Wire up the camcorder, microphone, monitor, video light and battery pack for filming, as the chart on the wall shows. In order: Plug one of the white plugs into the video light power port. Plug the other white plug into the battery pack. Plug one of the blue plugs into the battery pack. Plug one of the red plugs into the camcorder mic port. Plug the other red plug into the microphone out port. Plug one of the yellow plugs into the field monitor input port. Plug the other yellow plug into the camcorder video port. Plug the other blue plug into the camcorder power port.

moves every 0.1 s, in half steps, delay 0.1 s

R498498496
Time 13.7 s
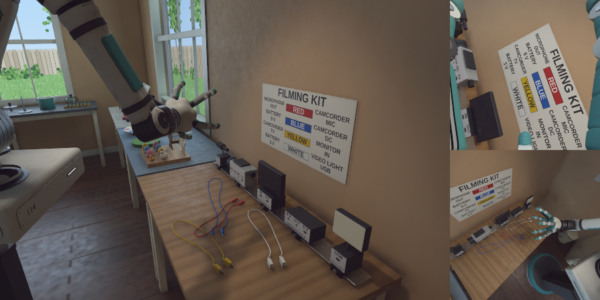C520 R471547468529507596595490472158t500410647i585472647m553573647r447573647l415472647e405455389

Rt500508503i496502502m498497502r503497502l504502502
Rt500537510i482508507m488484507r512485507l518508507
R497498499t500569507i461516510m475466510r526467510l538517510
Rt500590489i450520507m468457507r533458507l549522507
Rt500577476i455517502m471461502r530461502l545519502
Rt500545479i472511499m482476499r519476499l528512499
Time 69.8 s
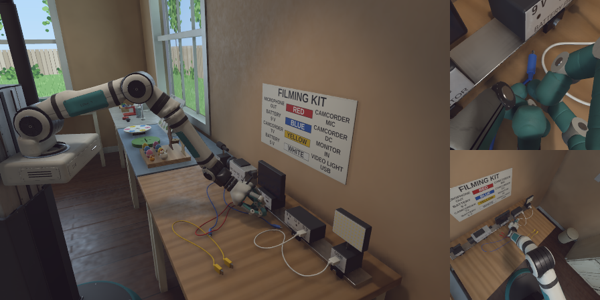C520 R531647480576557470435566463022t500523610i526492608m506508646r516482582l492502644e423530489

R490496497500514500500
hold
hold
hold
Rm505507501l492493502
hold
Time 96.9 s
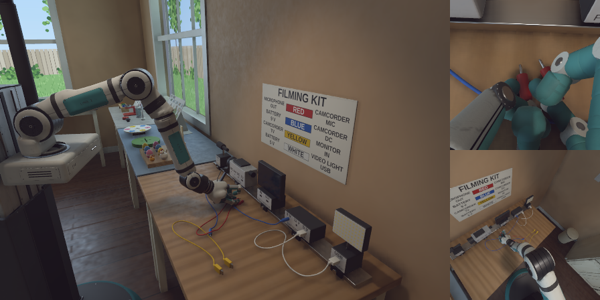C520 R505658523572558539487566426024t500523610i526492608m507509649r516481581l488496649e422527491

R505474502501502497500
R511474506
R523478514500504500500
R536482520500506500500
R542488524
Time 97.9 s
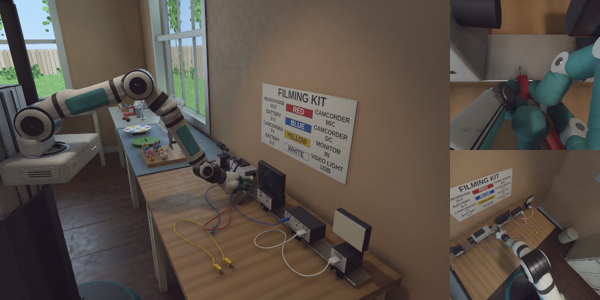C520 R520651531574557536484566427024t500523610i526492608m505511649r516481581l486497649e421529496

R512498504
hold
R497496499
hold
hold
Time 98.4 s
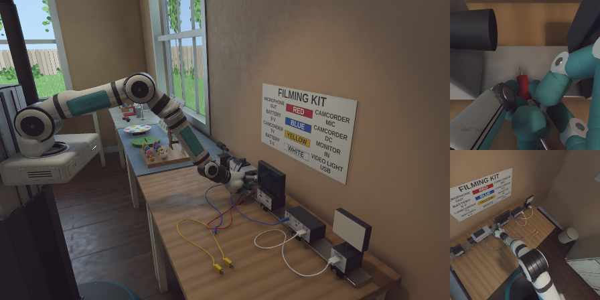C520 R524652532574557536484566427024t500523610i526492608m505511649r516481581l486497649e422531497

R500498500501506497500
R500500500504514494500
R498502501505518491500
R498502501505520491500
R496506500502516495500
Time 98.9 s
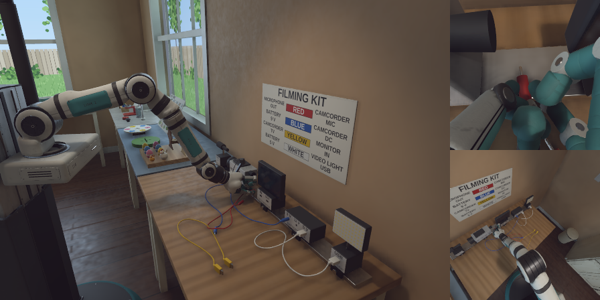C520 R524652533579554531481569430024t500523609i526492608m505511649r516481581l486497649e421532499

R495508498501508497500
R496506495
hold
hold
hold
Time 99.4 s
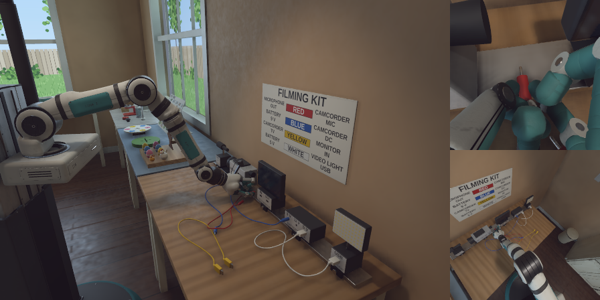C520 R524654532582551525477570433024t500523610i526492608m505511649r516481581l486497649e421534501

Rm502503500l501500500
Rm503504500l501500500
Rm504505500l501500500
hold
Rm500502501
Rm497499501l499500500
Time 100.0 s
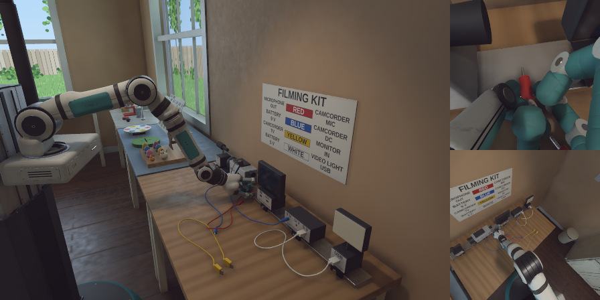C520 R524654532582551525477570433028t500523610i526492608m509515649r516481581l487497649e421534501

Rm494494499
Rm493495499
Rm493494498
Rl502501499
Rm496497498l504502498
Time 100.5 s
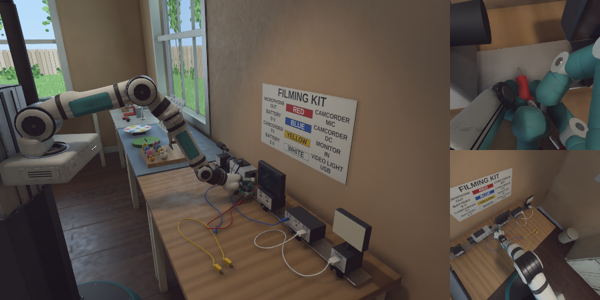C520 R524654532582551525477570433024t500523610i526492608m505511649r516481581l485496650e421534501

Rm498501498l506504497
Rm504507501l501502498
Rm504507501l497500499
Rm505507501l493498500
Rm505508501l493497501
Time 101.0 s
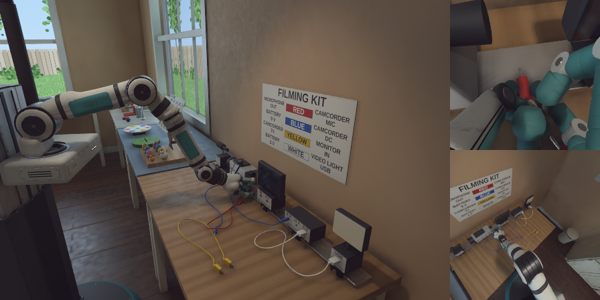C520 R524654533582551525477570433026t500524610i526492608m507513649r516481581l485497648e421534501

Rm505508501l498498501
Rm504508502
Rm500505503l502500501
Rm494498500
Rm491496499
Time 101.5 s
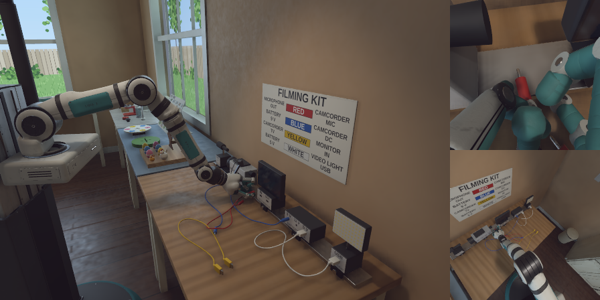C520 R524654533582551525477570432030t500523610i526492608m512518649r516481581l480494650e421534501

Rm490497499l501501500
Rm490497499
Rm494500500
Rm498504501
Rm503509502
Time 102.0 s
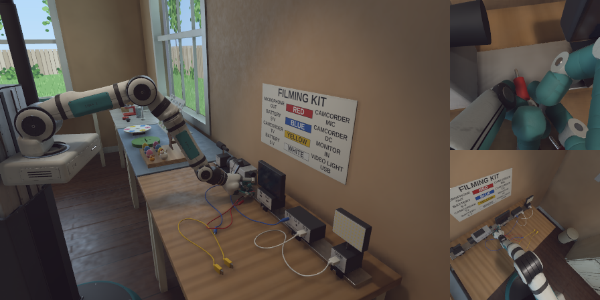C520 R524654532582551525477570432024t500523610i526492608m504511649r516481581l482495650e421534501

Rm504507501l501500499
R499496498m505506501
R499494498m506506500
R500492500m508507501
Rm506504501l499500500
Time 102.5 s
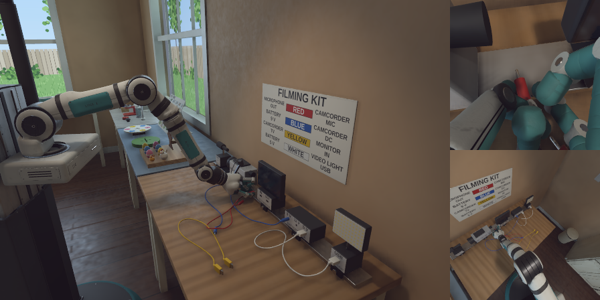C520 R524653533582551525477570432028t500523609i526492608m508516649r516481581l483495649e421534501

Rm502501500l498499499
Rm500499498l497499499
Rl496499499
R495498498498496501500m500499498l497499499
R490500496497486503500l494497499
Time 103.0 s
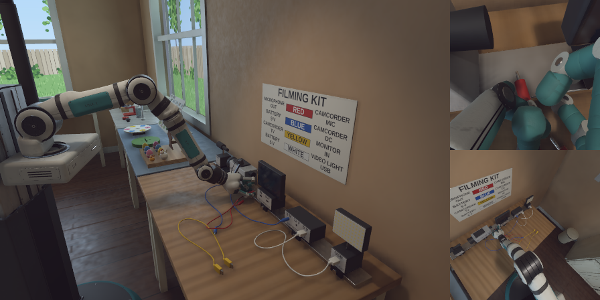C520 R524653533582551525477570433031t500523610i526492608m513518648r516481581l481495648e421534501

R488500492498476505500l493496499
R488502487497468508500l496497499
R488504487496470506500l501500500
R491508489497478503500
R493506494499488503500l503502500
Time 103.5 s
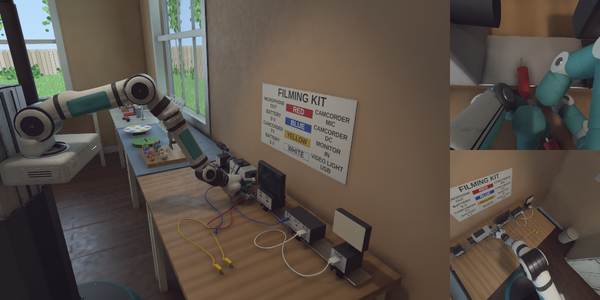C520 R521654531573556540489567426030t500523609i526492608m513518647r516481581l476491646e423532495

hold
R499498498l501501500
hold
Rm501501500
hold
Rm498498500l504501500
Rm497495500
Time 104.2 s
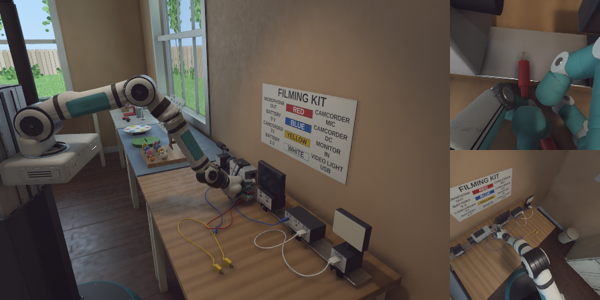C520 R520655531570557543492566425031t500523609i526492608m513518647r516481581l478493647e423533493

Rm495493499
Rm496494499
Rm499499500
Rm502502500
hold
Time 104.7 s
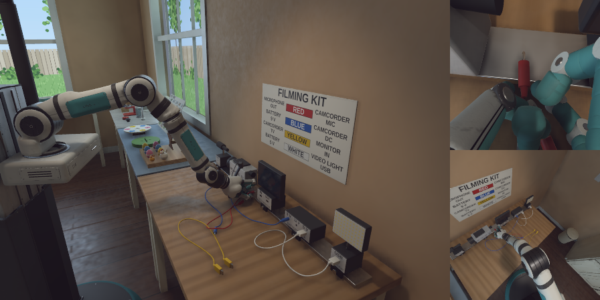C520 R520655531570557543492566425026t500524610i526492608m508511646r516481581l482494647e423533493

Rm502502500
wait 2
Rm500501500
Rm495493499l508503500
Rm490486490l516505490
Rm490486490l516505490
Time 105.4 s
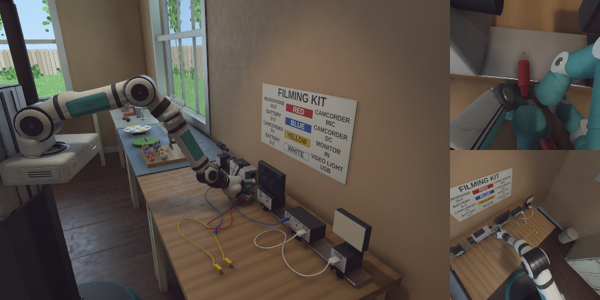C520 R520655531570557543492566425027t500523610i526492608m510513646r516481581l483494647e423533493

Rm490487489l516505489
Rm489489488l515507489
Rm487490488l514508489
hold
Rm487492489
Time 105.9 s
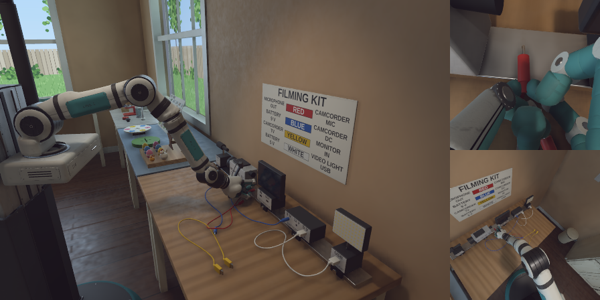C520 R520655531570557543492566425021t500523610i526492608m506504641r516481581l493495642e423533493

hold
hold
R495488498
R487476494
R471468486501500502500
R453462476
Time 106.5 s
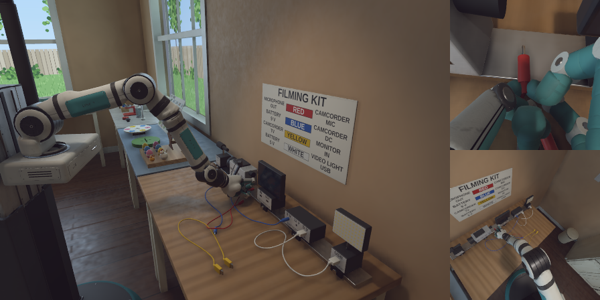C520 R519653531570557543492566425021t500524610i526492608m506504641r516481581l493496642e422531493

R442458469
R437456472
R433454490500502500500
R431454517499504503500
R434470555499506503500
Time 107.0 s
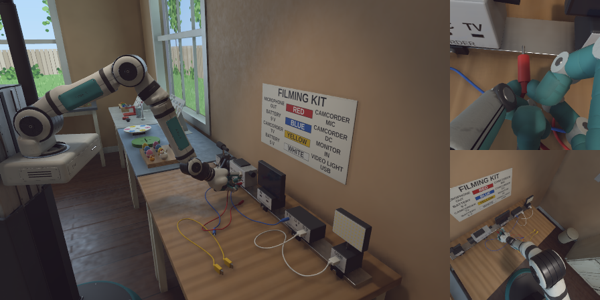C520 R504642525570557543491566426021t500523609i526492608m506504641r516481581l493496642e416514490

R440486585497508503500
R443498599497510503500
R444502601497510503500
R447504599497508503500
R456506593499508503500
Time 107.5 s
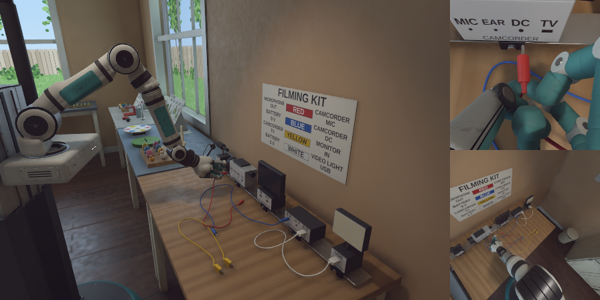C520 R488639547571561536483564425021t500524610i526492608m506504641r516481581l493496642e406507508

R485516575
R513526553501502502500
R522524528501502502500
R518514512
R508504503
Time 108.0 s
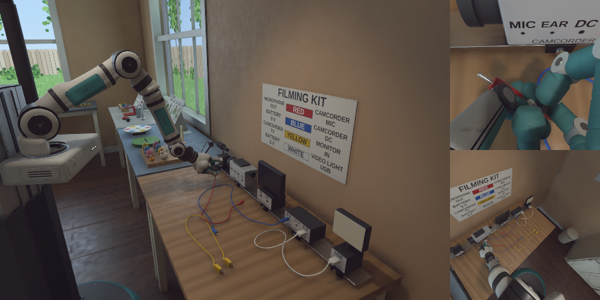C520 R485644565571562532478563426019t500523609i526492608m503503638r516481581l495498640e404513520

hold
hold
hold
hold
R499502487500506500500t500504491
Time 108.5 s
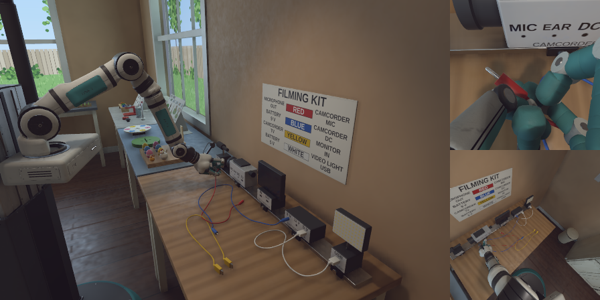C520 R487645566571562532478563426019t500523609i526492608m503503638r516482582l494497640e404515520

R498508475501512497500
R496512465500518496500
R496514458500522496500t500505491
R495516457502522495500
R497516456502522495500
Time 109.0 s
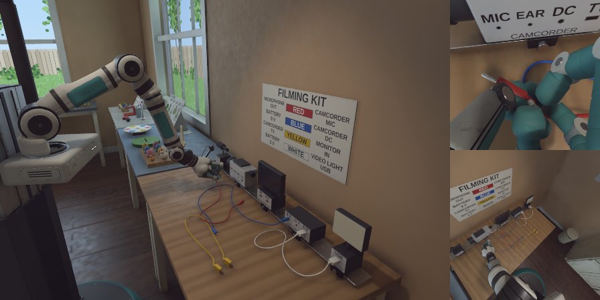C520 R487648559576561524471564429019t500523610i526492608m503503638r516481581l494497640e405516521

R498516458500522496500
R499516461500520496500t500504490
R501516470501514497500t500504490
R501516476499508498500
R501514482
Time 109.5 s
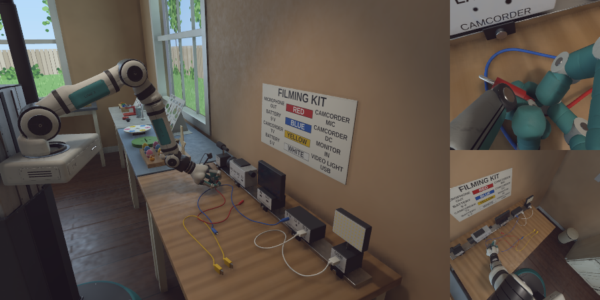C520 R487653548581558510461566436019t500523609i526492608m503503638r516481581l494497640e407521522

R502512488500502500500
R501508493t500505491
Rt500505491
hold
hold
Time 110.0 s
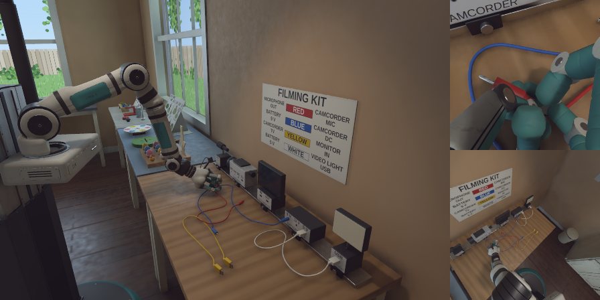C520 R487656546581557508460566437019t500523609i526492608m503503638r516481582l494497640e408524522

hold
Rm504507506l491498506
Rm506509504l491498502
Rm506509503
Rm506508501l492497500
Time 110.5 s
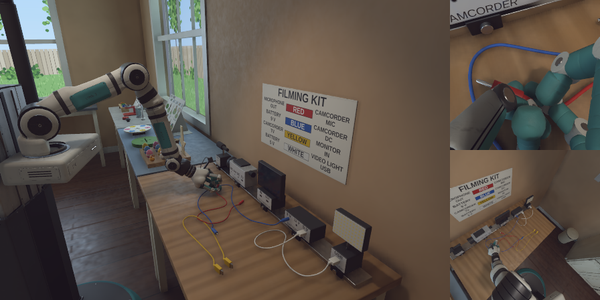C520 R487656546581557508460566437022t500523609i526492608m505507642r516482582l489496644e408524522

Rm507509503l490497502
Rm507510503l489496503
Rm508511503l488496503
Rm508511502l488496502
Rm507509502l490497501
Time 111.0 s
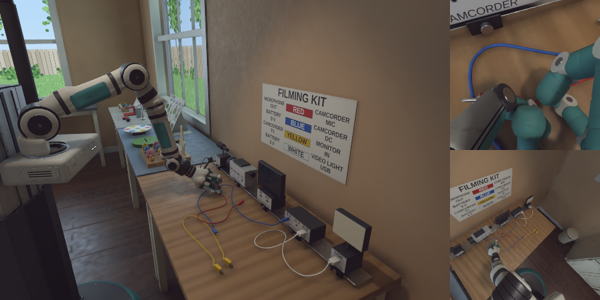C520 R488656546581557508460566437033t500524610i526492608m515520645r516481582l476492645e408524522

hold
hold
hold
hold
hold
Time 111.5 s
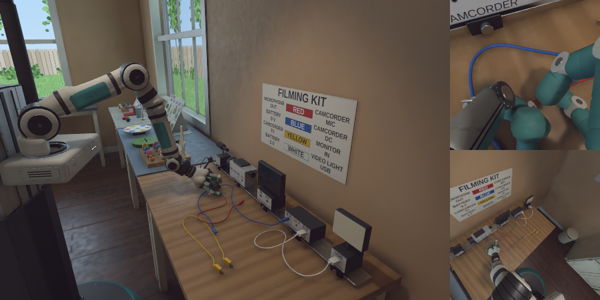C520 R487656546581557508460566437040t500523610i526492608m521528646r516481580l466489646e408524522

hold
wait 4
R504494500
R513492501
R518490501m500501500
R517488500
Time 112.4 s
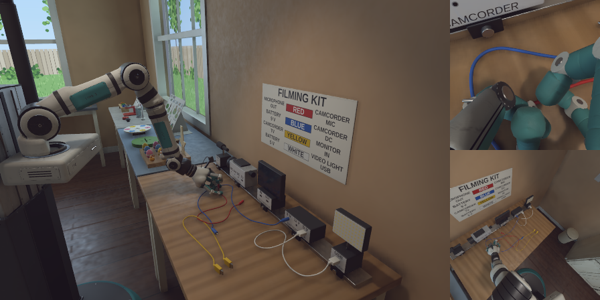C520 R489656546581557508460566437040t500523610i526492608m522529647r516481580l466489646e409524522

R516486502
R515486505
R511482506
R506478504
R502476504
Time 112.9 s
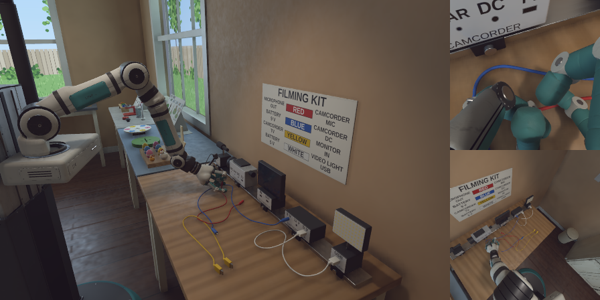C520 R494652547581557508460566437040t500523610i526492608m521529646r516481580l466489646e409522521

R498474505
R496476506
R495478504
hold
hold
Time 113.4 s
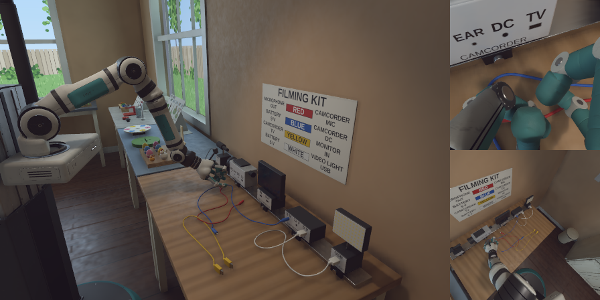C520 R494646549581557508460566437040t500523610i526492608m521529646r516481580l466489646e406518520

hold
hold
R496498495500490500500
R493500492500480500500
R488500487500470500500
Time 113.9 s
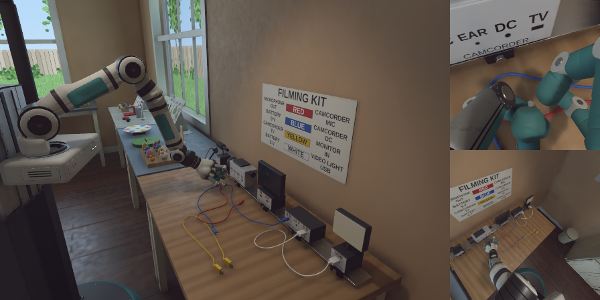C520 R493646549581557512463566435040t500523610i526492608m522529646r516481580l466489646e407517520

R486502486499460498500
R483504485502456499500
R483504485502454499500
R483502485502454499500
R482504483501452502500
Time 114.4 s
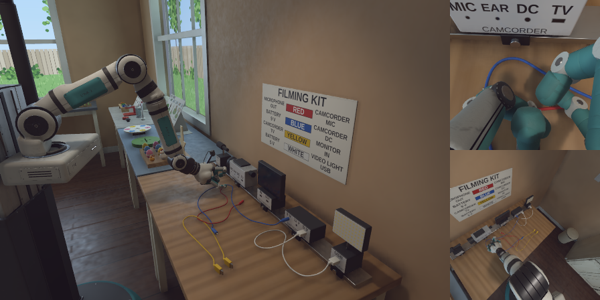C520 R489648546571557541490566426040t500523610i526492608m522529646r516481580l466489646e412516509

R482504483501452502500
R483504485503452501500
R483504485502450499500
R485504484500450500500
R488504486501460502500
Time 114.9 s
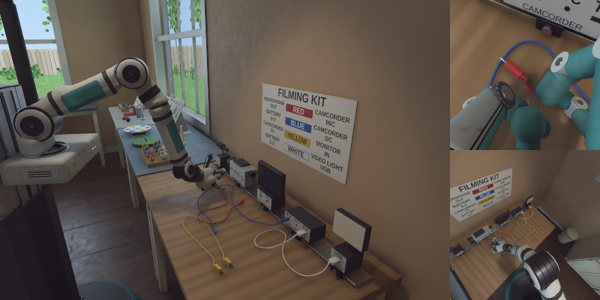C520 R484649544546557568524566429040t500523610i526492608m522529646r516481580l466489646e417518494

R492502490500474500500
R494500496500486500500
R497498497
hold
hold
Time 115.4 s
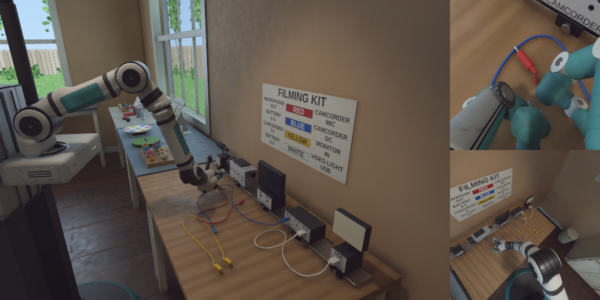C520 R482650542533557575535566434040t500523610i526492608m522529646r516481580l466489646e420521489

Rm494492501l509503501
Rm495493502l508502502
Rm495493501l508502501
Rm494491499l510503499
hold
Rm496495499
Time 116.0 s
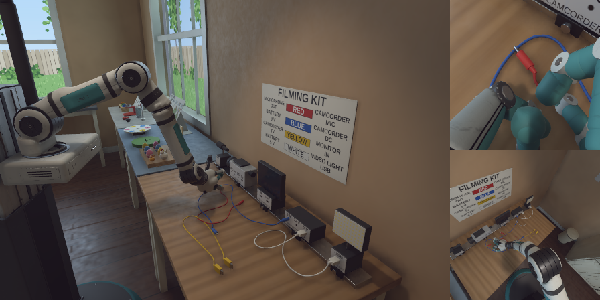C520 R482650542533557575535566434032t500523610i526492608m515520648r516481580l477492647e420521489

hold
hold
hold
R503500507500498500500
R510504520
R519510536500496500500
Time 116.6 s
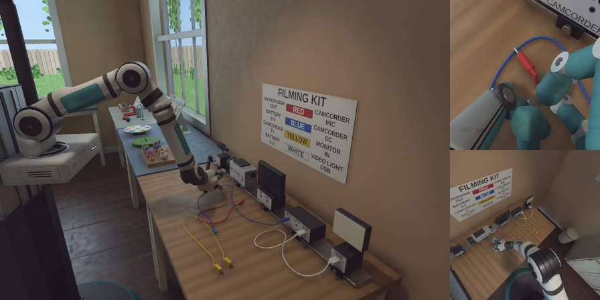C520 R483651544533557575536566434029t500523609i526492608m512516647r516481581l480494647e420522489

R523514545500494500500
R518518538500494500500
R511518521502496499500
R504518509
R499516503
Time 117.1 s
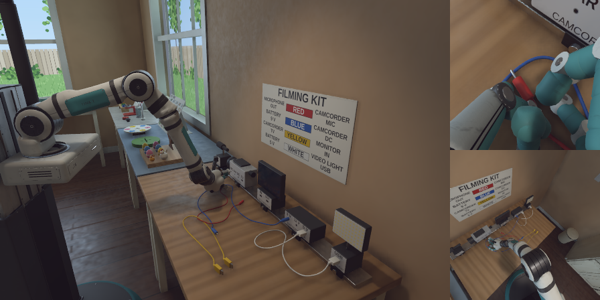C520 R488656553529557577538567436030t500524610i526492608m512516647r516481581l480494647e422529494

R497508499
hold
R499498498
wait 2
R499498498
R499500498498500501500m500501499
hold
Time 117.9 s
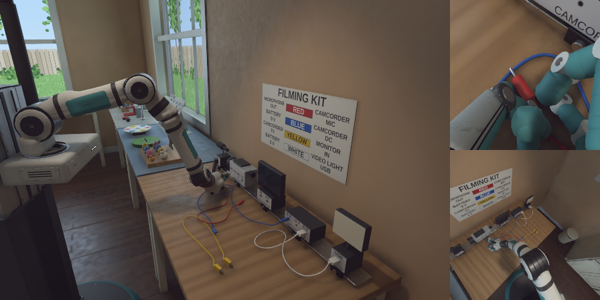C520 R488658553529557577538566436029t500524610i526492608m512516647r516481581l481493647e422532495

Rm500503500l500501500
Rl500502500
Rm500503502l499503500
Rm494494500l507505500
hold
Rm495495499
Rl502503500
